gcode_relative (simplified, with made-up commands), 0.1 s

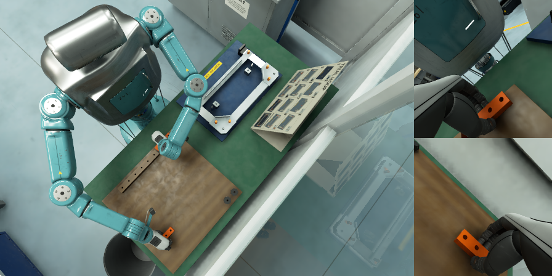R 660 -376 23, 0 0 -100, 100 -1 0, 21, tips 15 29 124, 21 65 125, 4 66 125. L 346 -63 24, 1 0 -100, 100 2 1, 21, tips 15 -29 124, 21 -65 125, 4 -66 125. Base. Camera 678 -111 1201, -15 17 -97, 74 67 0

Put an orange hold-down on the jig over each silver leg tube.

T1 G91 G1 X0.0 Y0.0 Z0.0 A0.0 B0.0 C0.0 S5.7
T1 M100 (index) -0.1 -2.1 -0.1
T1 M100 (middle) 0.9 -1.9 -0.1
T2 G91 G1 X0.7 Y0.1 Z1.2 A0.0 B0.0 C0.0 S5.6
